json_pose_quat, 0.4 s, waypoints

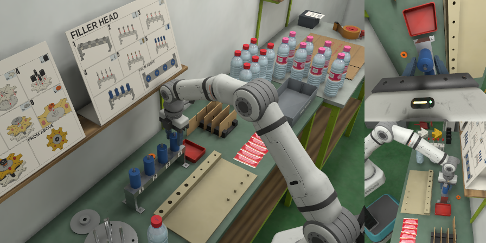R 341 -575 148, 0 0 -100, -51 86 0, 47. Base. Camera 589 449 1084, -21 -75 -63, -96 27 -1
{"arm": {"position": [0.341, -0.575, 0.148], "rotation": [0.002, 0.266, -0.964, 0.000], "gripper": 0.047}, "base": [0.000, 0.000, 0.000]}

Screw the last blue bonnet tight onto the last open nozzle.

{"arm": {"rotation": [0.001, 0.700, -0.714, -0.001]}}
